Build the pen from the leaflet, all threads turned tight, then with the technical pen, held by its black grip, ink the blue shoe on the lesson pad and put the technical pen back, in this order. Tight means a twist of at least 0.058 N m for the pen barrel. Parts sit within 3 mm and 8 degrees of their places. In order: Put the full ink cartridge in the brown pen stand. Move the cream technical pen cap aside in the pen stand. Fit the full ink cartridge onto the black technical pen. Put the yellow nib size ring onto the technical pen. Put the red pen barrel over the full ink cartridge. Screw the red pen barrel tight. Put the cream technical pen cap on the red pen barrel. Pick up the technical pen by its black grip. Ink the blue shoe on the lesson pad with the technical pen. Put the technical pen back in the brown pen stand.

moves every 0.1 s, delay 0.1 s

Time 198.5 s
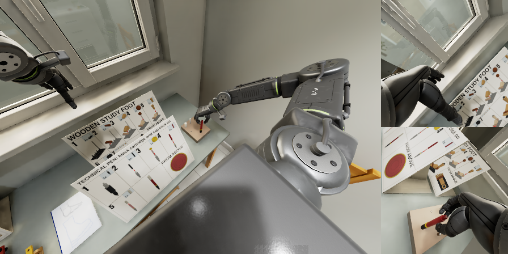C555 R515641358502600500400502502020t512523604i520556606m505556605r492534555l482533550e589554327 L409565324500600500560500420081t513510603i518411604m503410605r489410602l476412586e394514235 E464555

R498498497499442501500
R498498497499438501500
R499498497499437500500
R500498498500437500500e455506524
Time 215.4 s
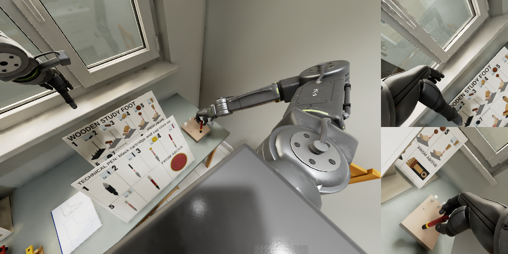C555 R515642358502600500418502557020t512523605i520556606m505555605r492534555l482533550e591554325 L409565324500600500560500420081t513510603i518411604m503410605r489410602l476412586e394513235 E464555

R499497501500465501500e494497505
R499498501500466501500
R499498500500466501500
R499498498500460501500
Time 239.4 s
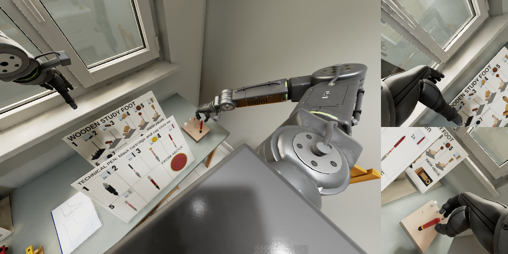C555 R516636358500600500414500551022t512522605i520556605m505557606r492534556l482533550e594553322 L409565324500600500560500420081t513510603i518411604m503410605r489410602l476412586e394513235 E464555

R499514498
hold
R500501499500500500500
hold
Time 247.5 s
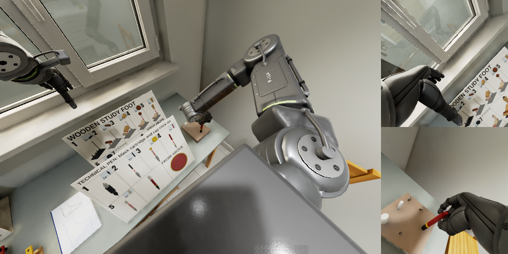C555 R516642358500600500572500570013t512527603i524556605m505549603r491535548l482534544e554547343 L409565324500600500560500420081t513510603i518411604m503410605r489410602l476412586e395513235 E464555

Rt501495501i496504500m501512502l500499503
Ri498500501m501502501r500500502
Ri499498501r500500502l500500501
Rt500499500i500498500m500497500l500500501
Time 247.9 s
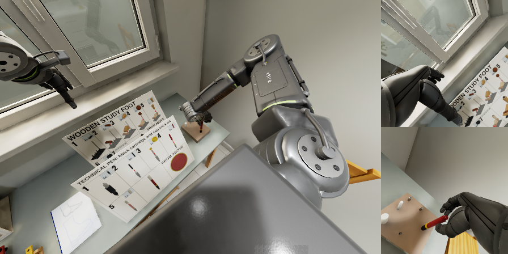C555 R516642358500600500572500569025t512522604i520559606m506559605r491534552l482533547e554547343 L409565324500600500560500420081t513510603i518411604m503410605r489410602l476412586e395513234 E464555

Rr500500502
Rr500500502l501500501
Rl501500501
R500498499500499500500r500500502l500500501e497497501 Le499497502
R500495499500493500500l500500501e500493500
R500492499500486500500l500500501
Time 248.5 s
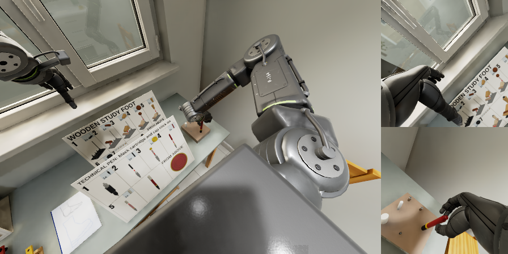C555 R516642358500600500571500570024t512521604i520558605m506558605r491534555l482533549e554547343 L409566324500600500560500420081t513510603i518411604m503410605r489410602l476412586e395512235 E464555

R500490498500480500500
R500488499500478500500l501500501
R500487499500477500500e523494494
R500487499500477500500e529498492
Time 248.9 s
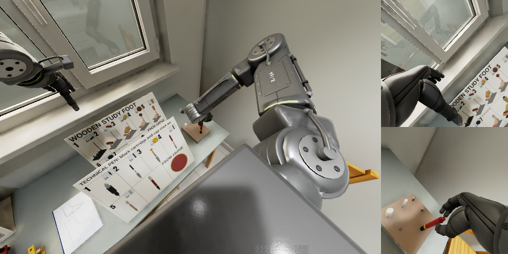C555 R516640358500600500554500584024t512521604i520558605m506558605r491534556l482533550e560545342 L409567324500600500560500420081t513510603i518411604m503410605r489410602l476412586e394513235 E464555

R500487499500477500500e531503490
R499487499500477500500e534506488
R498490500500477500500e531507488
R496492501500477501500e527508488
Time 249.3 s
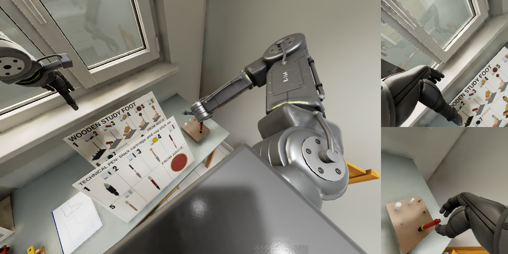C555 R516635358500600500528500596024t512521604i520558605m506558605r491534556l482533550e571546338 L409566324500600500560500420081t513510603i518411604m503410605r489410602l476412586e394513235 E464555

R493495502500477501500e521508490
R492497502500477501500e518508491
R490498503500477500500e516508492
R490499503500477500500e514509492 Le500503501
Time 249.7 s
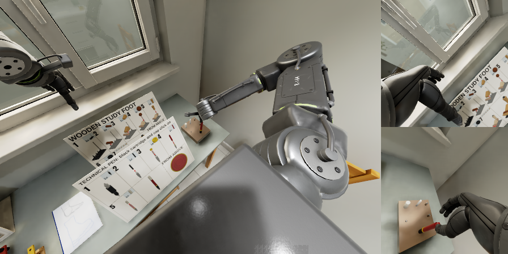C555 R513634359500600499501501600024t512521604i520558605m506558605r491534556l482533550e578549335 L409566324500600500560500420081t513510603i518411604m503410605r489410602l476412586e394513235 E464555

R490499503501477501500e514508491
R490499503501477501500e512508492
R490499503500477501500e510506493
R490499503500477501500e508506494
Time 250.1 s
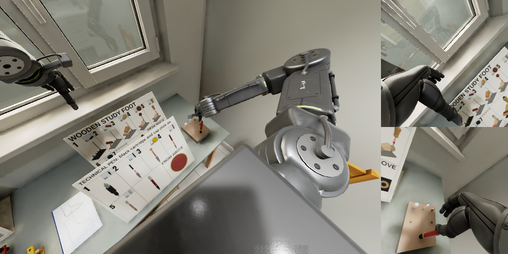C555 R510634360501600500473500596024t512521604i520558605m506558605r491534556l482533550e582552332 L409566324500600500560500420081t513510603i518411604m503410605r489410602l476412586e394513235 E464555

R490499503500477501500e507504495
R490499503500477501500e505504496
R490499503500477500500
R489499503500477500500
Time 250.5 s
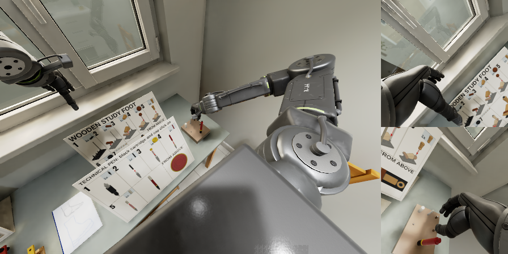C555 R506634362500600499448501585024t512521604i520558605m506558605r491534556l482533550e584553331 L409566324500600500560500420081t513510603i518411604m503410605r489410602l476412586e394513235 E464555

R490499503500477500500
R489499503500477501500e497500502
R490498503500477501500
R489498503500477501500
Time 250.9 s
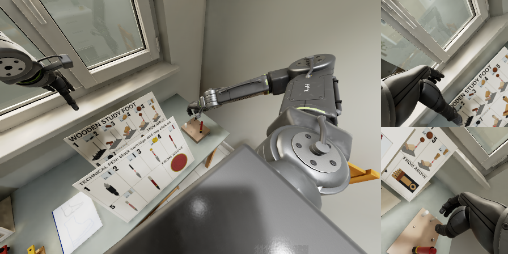C555 R503634363501600499426501567024t512521604i520558605m506558605r491534556l482533550e583553331 L409567324500600500560500420081t513510603i518411604m503410605r489410602l476412586e394513235 E464555

R490498503500477500500e491498506
R490498504501477500500e491500506
R490499503501477500500e489501507
R489499503501477501500
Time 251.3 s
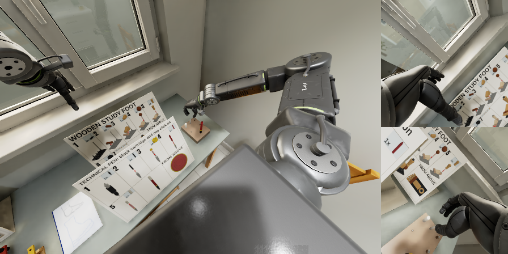C555 R499634365501600499410501545024t512521604i520558605m506558605r491534556l482533550e580552333 L409567324500600500560500420081t513510603i518411604m503410605r489410602l476412586e394513235 E464555

R489499503500477500500
R489499503500477500500
R490499503500477500500
R491500502500477501500
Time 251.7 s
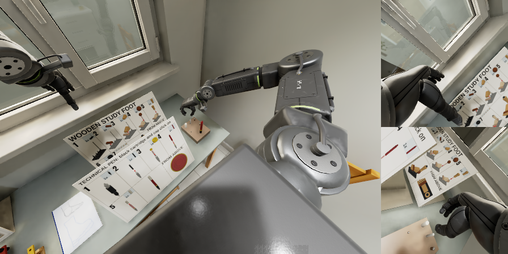C555 R496634366501600500402501519024t512521604i520558605m506558605r491534556l482533550e576553336 L409566324500600500560500420081t513510603i518411604m503410605r489410602l476412586e394513235 E464555

R491505502500480501500
R492511501500484501500
R495518500500490500500
R498522499
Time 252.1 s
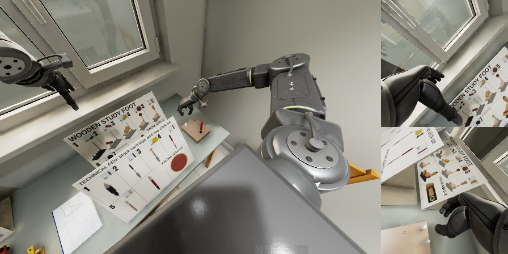C555 R493636367500600499400500496024t512521604i520558605m506558605r491534556l482533550e571557338 L409566324500600500560500420081t513510603i518411604m503410605r489410602l476412586e394513235 E464555

R499517498
R500509498
hold
hold
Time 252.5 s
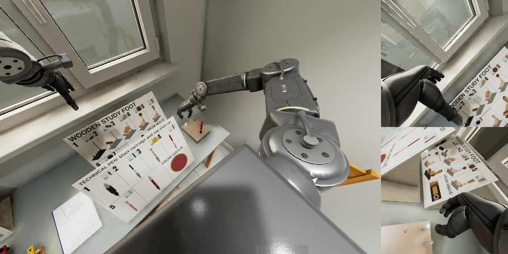C555 R492642367500600499400500493024t512521604i520558605m506558605r491534556l482533550e569559338 L409566324500600500560500420081t513510603i518411604m503410605r489410602l476412586e394513235 E464555

hold
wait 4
R500508499
R500518499501500500500
R499529499e488515502
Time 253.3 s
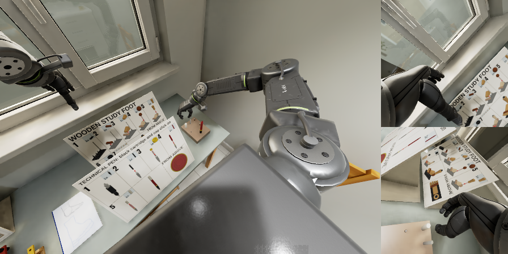C555 R492643368500600499400500493024t512521604i520558605m506558605r491534556l482533550e568561338 L409566324500600500560500420081t513510603i518411604m503410605r489410602l476412586e394513235 E464555

R500535499e485519502
R500536499e485522501
R500533499501499500500e487522499
R500525499e489519499
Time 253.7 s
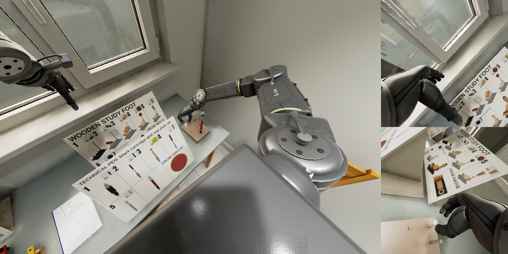C555 R492655368500600500400500493024t512521604i520558605m506558605r491534556l482533550e564568338 L409566324500600500560500420081t513510603i518411604m503410605r489410602l476412586e394513235 E464555

R500518499e491513499
hold
R500504499
hold
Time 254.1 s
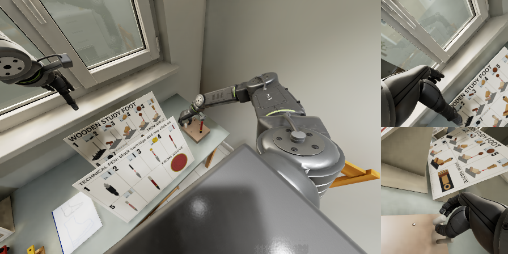C555 R492661368500600500400500492024t512521604i520558605m506558605r491534556l482533550e562571338 L409566324500600500560500420081t513510603i518411604m503410605r489410602l476412586e394513235 E464555

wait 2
Rt500504500i500496500m500496500
hold
Ri500496500m500496500
Rt500503500i500496500m500496500
